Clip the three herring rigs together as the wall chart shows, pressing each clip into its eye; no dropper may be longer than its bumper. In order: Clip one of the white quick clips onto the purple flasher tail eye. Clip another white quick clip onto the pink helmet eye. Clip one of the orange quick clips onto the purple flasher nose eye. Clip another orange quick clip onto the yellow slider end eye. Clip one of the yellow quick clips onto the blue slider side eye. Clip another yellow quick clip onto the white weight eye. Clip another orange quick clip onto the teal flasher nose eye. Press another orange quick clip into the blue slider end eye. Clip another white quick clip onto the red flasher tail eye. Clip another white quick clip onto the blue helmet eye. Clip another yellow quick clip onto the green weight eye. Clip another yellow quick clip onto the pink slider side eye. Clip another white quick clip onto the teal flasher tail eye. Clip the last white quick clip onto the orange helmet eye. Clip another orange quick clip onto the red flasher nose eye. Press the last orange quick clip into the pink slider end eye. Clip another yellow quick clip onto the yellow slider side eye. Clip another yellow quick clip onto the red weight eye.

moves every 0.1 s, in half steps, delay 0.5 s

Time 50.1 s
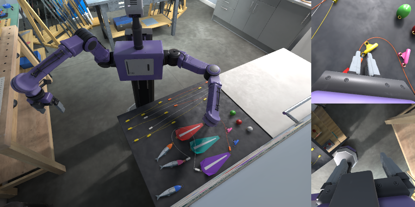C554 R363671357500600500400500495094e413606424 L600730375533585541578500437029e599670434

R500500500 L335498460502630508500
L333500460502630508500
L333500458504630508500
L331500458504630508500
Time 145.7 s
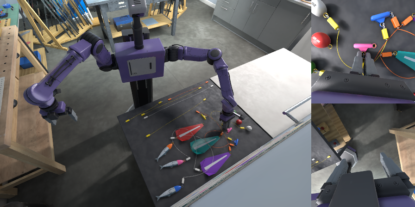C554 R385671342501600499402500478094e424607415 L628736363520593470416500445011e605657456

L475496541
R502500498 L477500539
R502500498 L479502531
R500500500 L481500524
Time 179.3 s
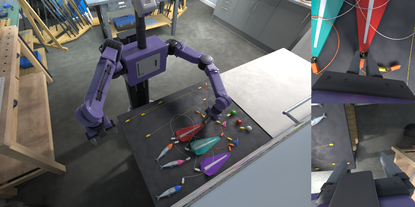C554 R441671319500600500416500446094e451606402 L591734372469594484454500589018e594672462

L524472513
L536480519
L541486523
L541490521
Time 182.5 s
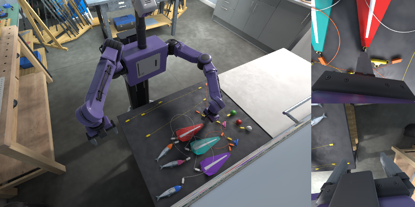C554 R441671319500600500416500446094e451606402 L594733372500600500457500590000e589665455

L500538498
L500542498
hold
hold
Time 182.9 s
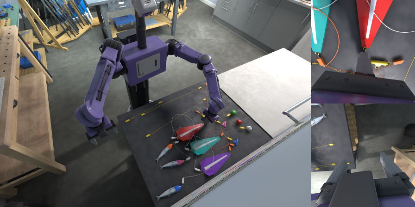C554 R441671319500600500416500446094e451606402 L594734372500600499457501590000e588666455

L500542500504502500500
hold
hold
hold
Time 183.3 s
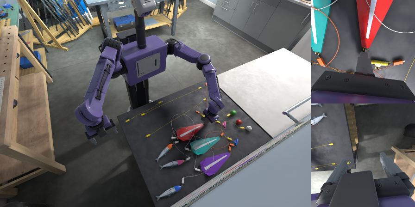C554 R441671320500600500416500445094e452606402 L594735372500600499457502590000e588666455

L500518502
L498492502502500500500
L500464508502484502500e514482516
L500436514498464506534e523476527
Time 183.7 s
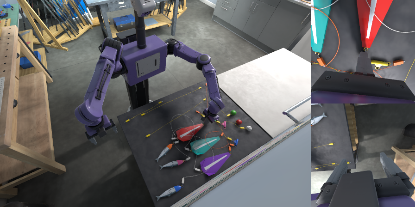C554 R441671320500600500416500445094e452606402 L594735372500600499457501590000e588667454

L505420534494430510500
L509424554490404512500
L514444574486384512500
L518460584484376512500
L520472593482372510500
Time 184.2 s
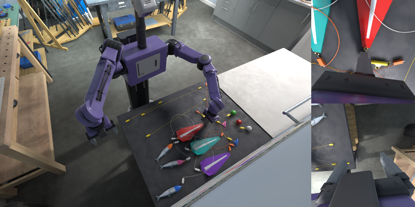C554 R441672319500600500416500446094e451607402 L594735372500600500457500590000e589666455

L520480597480370507500
L518488598480370503500
L518492598480370499500e527518621
L518498598480370495500
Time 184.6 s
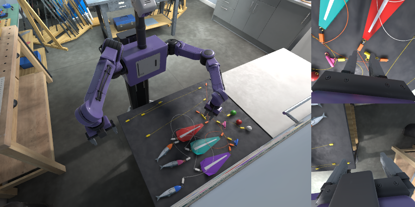C554 R441671319500600500416500446094e451606402 L595723379497600494422501563034e596662466

L518500598482370492500
L518502598484370488500
L518500598486370486500
L520500599488370482500
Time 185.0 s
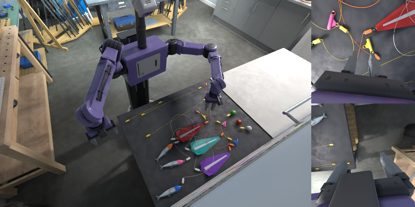C554 R441671319500600500416500446094e451606402 L598719393501598482400501498034e605663487

L520502599493370480500
L520502599497370480500
L520502599501370478500e500494490
L520500599505370478500e500496484
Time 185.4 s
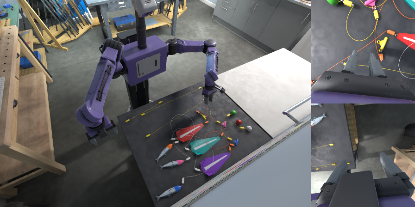C554 R442671319500600500416500446094e451606402 L601718408519596479424501435034e607665502

L520500599507370478500
L520500599511368480500
L518500596514370482500
L516500590516378486500e498474494
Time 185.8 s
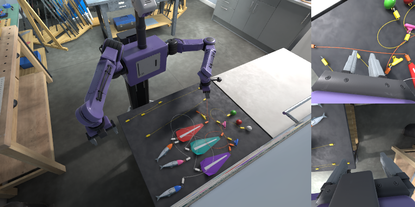C554 R441671319500600500416500446094e451606402 L604718423538592494484500401034e607664507

L514500580516392488500e498470502
L510502562512418492500e498474506
L507504544510446496500e498480506
L503504526506470498500
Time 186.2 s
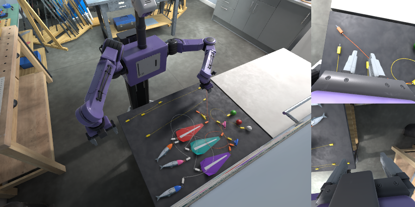C554 R441671319500600500416500446094e452606402 L607718439542588524551500414034e607663506

hold
hold
hold
hold
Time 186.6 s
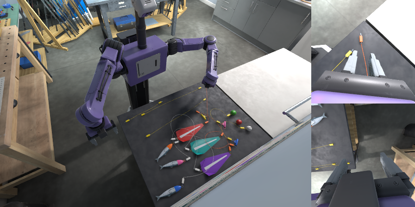C554 R442671319500600500416500446094e452606402 L610719452524582551591500458034e607659506

L506510516500500500489
L513522532e499506532
L519534548e499512548
L521538557e497516554
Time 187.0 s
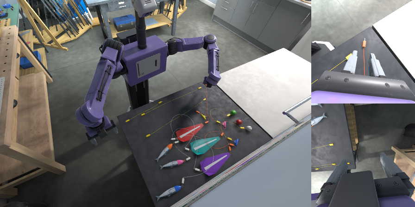C554 R441671319500600500416500445094e451606402 L610719455518581556595500470034e607658506

L520540561500498500500e495518554
L520540561
L521542555
L519544548500498500500
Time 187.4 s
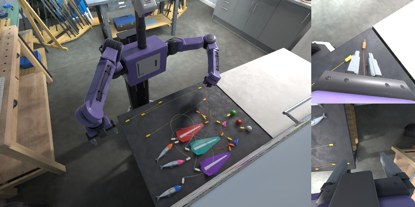C554 R441671319500600500416500446094e451606402 L611721457518581556595500470023e607659508

L513540534
L507534520
hold
L500510502500500500477
